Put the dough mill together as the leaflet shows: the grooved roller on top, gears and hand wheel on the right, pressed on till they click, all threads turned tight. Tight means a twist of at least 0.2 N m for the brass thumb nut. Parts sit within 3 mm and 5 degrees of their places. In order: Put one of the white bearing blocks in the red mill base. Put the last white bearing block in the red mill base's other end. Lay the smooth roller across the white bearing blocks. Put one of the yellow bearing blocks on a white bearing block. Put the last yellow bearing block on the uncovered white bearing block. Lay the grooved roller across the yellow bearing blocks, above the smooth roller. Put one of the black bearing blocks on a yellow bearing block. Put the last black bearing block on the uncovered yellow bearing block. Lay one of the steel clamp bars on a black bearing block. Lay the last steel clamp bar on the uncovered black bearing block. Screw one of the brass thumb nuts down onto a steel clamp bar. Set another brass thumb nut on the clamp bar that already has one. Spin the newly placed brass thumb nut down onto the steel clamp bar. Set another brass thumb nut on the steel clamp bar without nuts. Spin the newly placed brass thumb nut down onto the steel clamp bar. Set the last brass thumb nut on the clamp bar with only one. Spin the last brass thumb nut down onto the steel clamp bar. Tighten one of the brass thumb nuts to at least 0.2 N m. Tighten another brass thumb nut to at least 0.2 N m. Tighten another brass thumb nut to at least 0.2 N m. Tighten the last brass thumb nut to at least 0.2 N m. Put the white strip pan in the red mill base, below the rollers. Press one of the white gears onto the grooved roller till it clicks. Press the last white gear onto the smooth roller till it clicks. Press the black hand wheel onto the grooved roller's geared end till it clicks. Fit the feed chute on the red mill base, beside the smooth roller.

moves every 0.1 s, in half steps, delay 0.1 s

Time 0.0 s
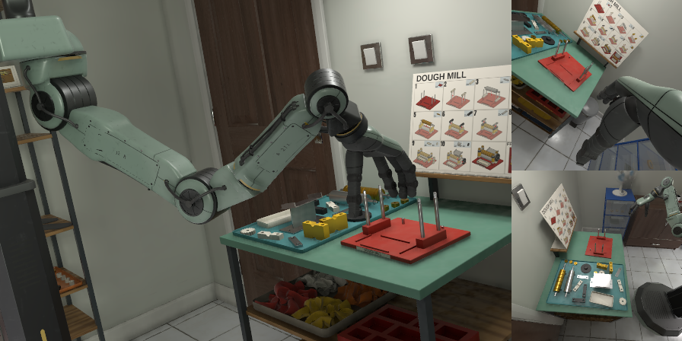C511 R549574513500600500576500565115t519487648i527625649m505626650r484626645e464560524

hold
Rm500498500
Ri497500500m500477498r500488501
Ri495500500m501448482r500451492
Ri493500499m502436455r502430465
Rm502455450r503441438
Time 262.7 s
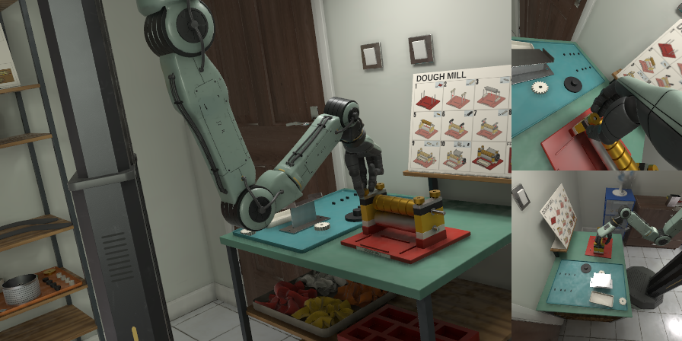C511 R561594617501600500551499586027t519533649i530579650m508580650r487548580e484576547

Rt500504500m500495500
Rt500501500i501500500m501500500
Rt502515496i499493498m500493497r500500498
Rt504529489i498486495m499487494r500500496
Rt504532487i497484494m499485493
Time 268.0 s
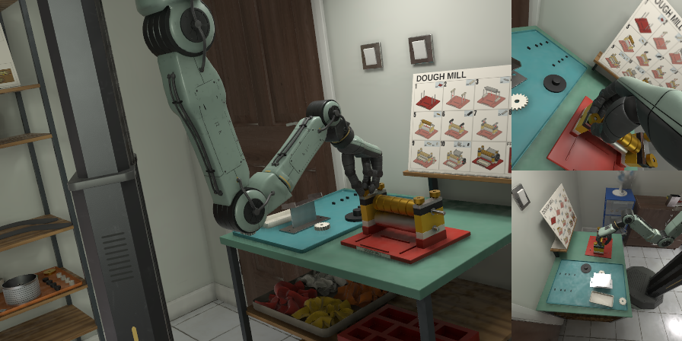C511 R561595617500600500585500552015t512540647i531573648m509575650r487549572e479577547

R500498502500542498500t515532487i497485495r500501497
Rt516531488m499486494
Rt518529488i496486495m499487494r500501498
Rt519527489i496488495m500488494r500502499
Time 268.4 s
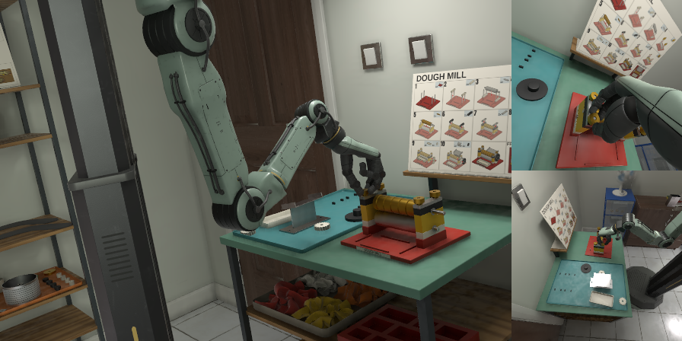C511 R561595616501600500597499523011t510542646i532573649m507571648r487550569e479577549

R500498502500506502500t519523491i496489496m500490495
R500498504500534502500t520522492m500491496
R500498504500564500500
R500498504500568500500t514515496i497493498m500493497
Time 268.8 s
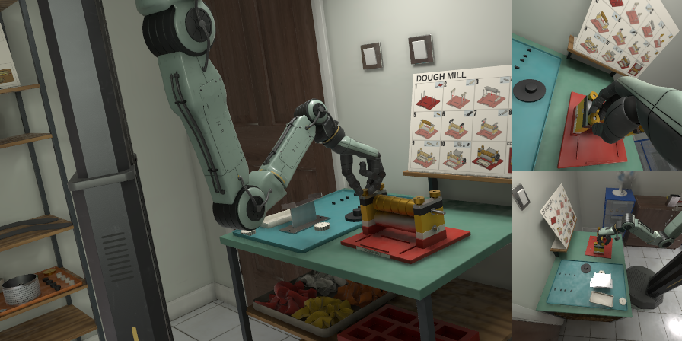C511 R561595616501600500600499506013t510541646i532574649m507572649r487552567e480576553

R499498508500540500500t503504499i500498499m501500500
Rt499499500i501499500m500505502
Rt499499500i501500500
Rt500499500m500504501
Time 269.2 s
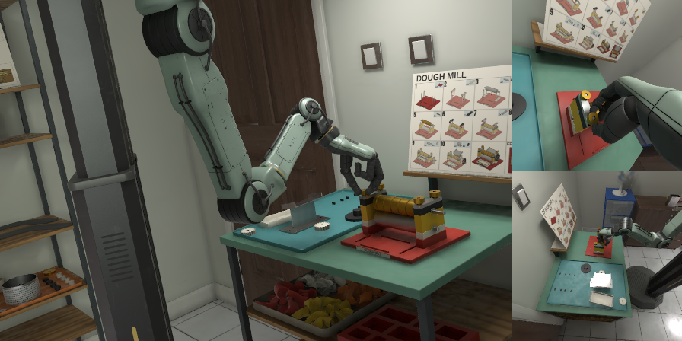C511 R561595616501600500598499481012t510541646i532576649m508569648r487552567e482575556

Rt500499500i500501500
Rt500496500i500503499m500506500
Rt505491501i500507500m501509501r500498504
R500500502t508492502i499505501m501509501r500497507
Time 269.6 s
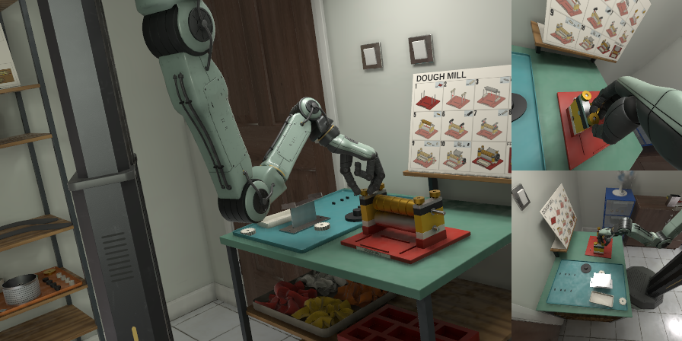C511 R561594617501600500598499481020t510537647i532578649m507576649r487552568e482575557

Rt507495502m501505501r500497508
Rt504499501i499499500m500501500r500499507
Rt502500500m500499500r500500505
Rt502500500r500500503
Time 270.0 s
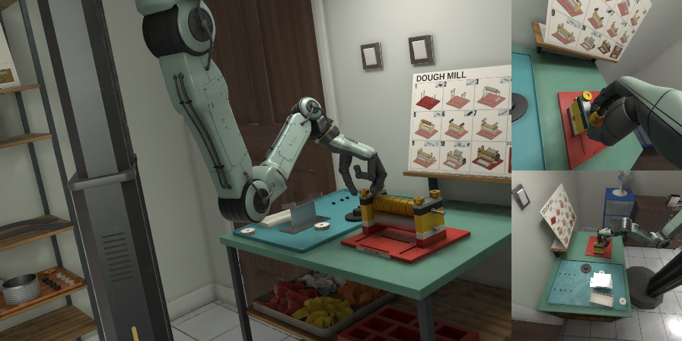C511 R561594617501600500598499482032t517531649i531582650m508583650r487549576e482575557

Rm500499500
Rt501500500
R500494500
R500474500
R502460502500494500500
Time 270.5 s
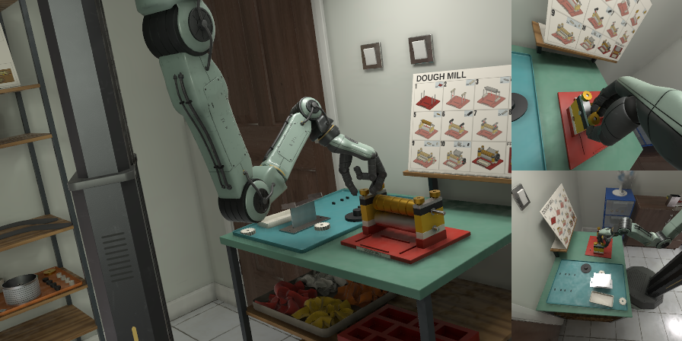C511 R561594617501600500598499482031t519531648i531581650m508581650r487549579e482575557

R506470505500474502500
R511484505500456502500i500501500
R515494508500446500500
R517498508500442500500
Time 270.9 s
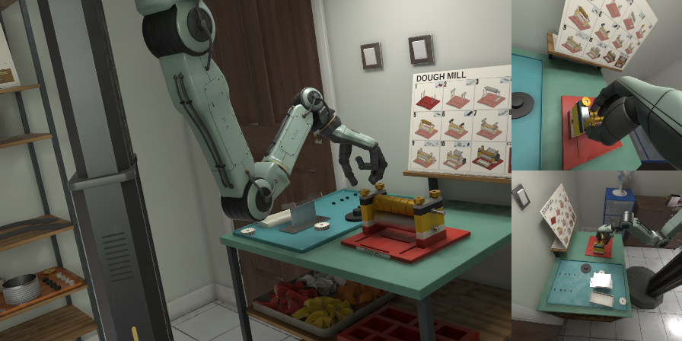C511 R562588618500600500600500500031t519531648i531581650m508581650r487549579e484574557

R517500508500440500500
R517500510502440498500
R515500510502442498500
R515500510500442500500t500499500m500501500
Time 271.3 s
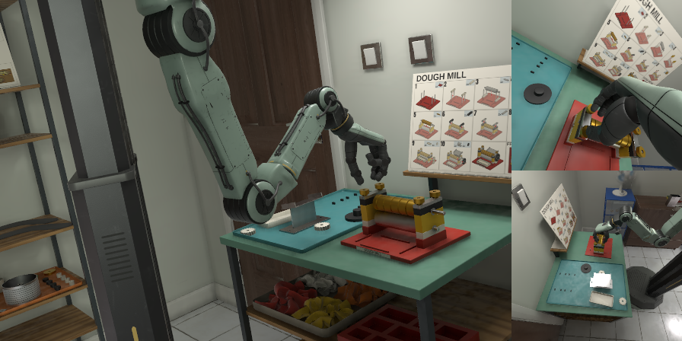C511 R566588620500600499590500544031t519531648i531582650m508581650r487549579e486575553

R517500510500440500500
R517500510502440500500
R517498510502442500500
R517500508500442502500
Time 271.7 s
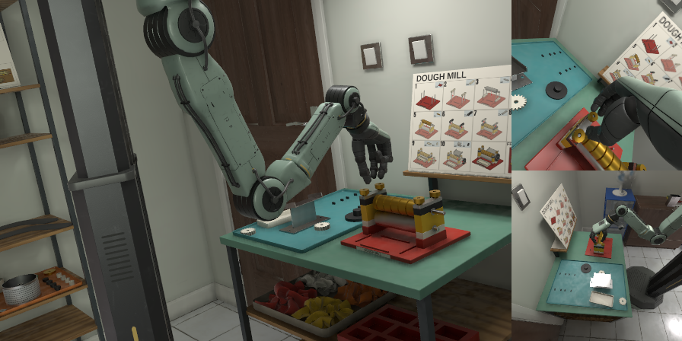C511 R570587622501600500557500582033t519530648i531582650m508582650r487549579e495572554

R515500508500444502500
R515500508502450500500
R511506507502462500500
R508508503500476502500
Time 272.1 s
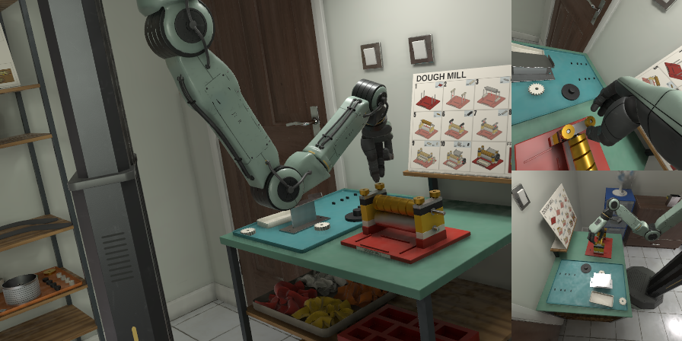C511 R573588624501600500524500597033t519530648i531582650m508582650r487549579e503569556

R502504500500488500500
R500500500
hold
hold
